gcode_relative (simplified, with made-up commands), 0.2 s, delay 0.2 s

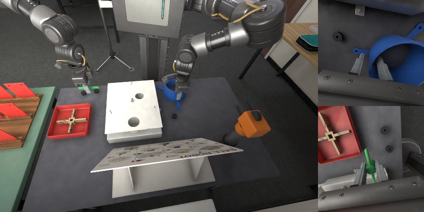R 474 -226 113, 1 0 -100, -96 -29 -1, 23. L 379 218 63, 0 1 -100, -97 -24 0, 34. Base. Camera 906 170 667, -58 -5 -81, -16 99 5

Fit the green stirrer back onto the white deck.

T1 G91 G1 X3.8 Y44.2 Z9.9 A0.0 B0.0 C0.0 S0.0
